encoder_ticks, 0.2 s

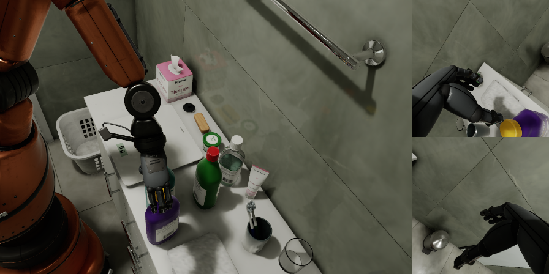R joints -33 48 0 87 -64 38 77, 554 94 328, 0 0 -100, 100 0 0, 81, tips 13 -10 103, 18 89 104, 3 90 105, -11 90 102. L joints 47 4 3 120 38 21 -82, 370 436 331, 0 0 -100, -100 0 0, 65, tips 13 0 105, 18 -77 106, 3 -78 105, -11 -78 102. Torso joints 295. Camera 725 357 974, -57 30 -77, 35 93 10
1672,2598,2047,3041,1320,2483,2919,81,13,-10,103,18,89,104,3,90,105,-11,90,102,2578,2092,2078,3409,2476,2285,1116,65,13,0,105,18,-77,106,3,-78,105,-11,-78,102,295

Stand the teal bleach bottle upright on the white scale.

1671,2597,2047,3042,1320,2484,2920,81,13,-10,103,18,89,104,3,90,105,-11,90,102,2648,2065,2046,3447,2587,2336,935,59,13,-6,105,18,-74,106,3,-77,105,-11,-75,102,295
